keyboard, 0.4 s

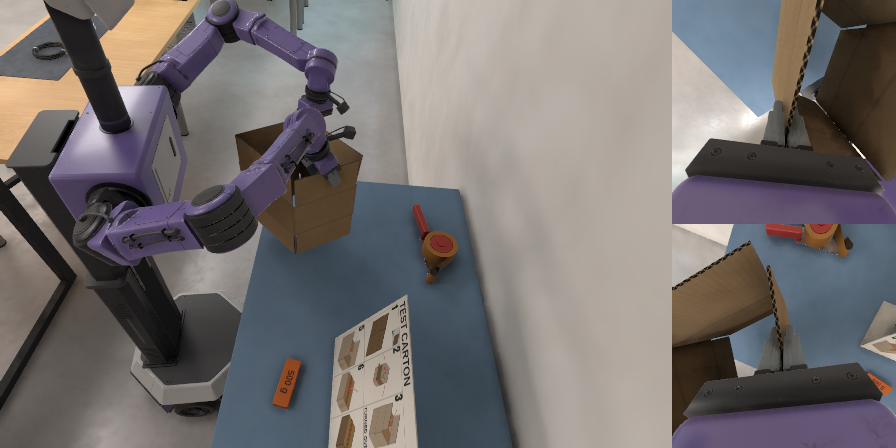R 37 720 776, 36 91 20, 48 0 -88, 7. L -31 726 960, -11 99 -11, -71 -16 -69, 7. Base. Camera 1054, 4 76 65, 100 -6 0

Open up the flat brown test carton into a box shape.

R> d16 s7 q20 x7 L> a3 r1 w9 i2 l2 x7
